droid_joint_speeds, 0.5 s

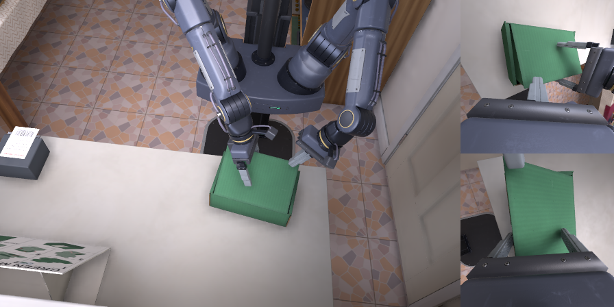R joints -16 39 6 101 -17 32 -49, 491 -6 868, 19 31 -93, 97 -18 14, 98. L joints -25 33 -30 96 31 58 -33, 487 106 923, 2 -50 -86, -25 -84 48, 0. Torso joints 450. Base. Camera 1084 -56 1790, -57 -2 -82, -11 99 5

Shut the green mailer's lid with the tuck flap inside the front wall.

[-0.02, -0.01, -0.02, 0.03, -0.02, -0.04, 0.02, 0.12, -0.14, 0.07, -0.03, -0.02, -0.08, -0.04, 0.24, 1.00, 0.000, 0.000, 0.000, 0.000]
